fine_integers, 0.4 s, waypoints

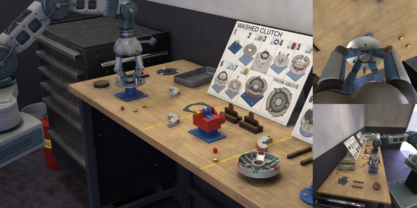R 642 -67 81, 0 0 -100, -99 13 0, 37, tips 0 -28 158, 28 0 158, 0 28 157, -29 0 158. Base. Camera -811 -1214 654, 76 54 -35, 56 -83 -5
64232,-6699,8053,20745,-23587,-5,3725,0,-2841,15782,2803,0,15782,0,2783,15739,-2859,0,15758,0,0,0

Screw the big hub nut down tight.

64252,-6666,8772,26209,-17310,3,3662,0,-2727,15774,2821,0,15745,0,2820,15791,-2807,0,15779,-1,0,2
